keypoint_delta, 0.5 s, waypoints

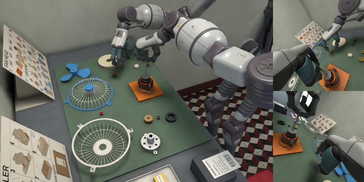R -104 740 1042, -7 98 -19, -39 -21 -90, 40, tips 21 28 153, 33 88 155, 9 88 155. L 28 652 907, -6 100 1, 99 6 -14, 0, tips 24 -45 133, 28 -67 135, 9 -56 78. Base. Camera 844, -1 68 73, 100 2 0

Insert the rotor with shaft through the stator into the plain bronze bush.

R500500500502501504499499496t500500500i500500500m500499500 L502516500497500501497500501t502492496i501507496m500500500 B500500500
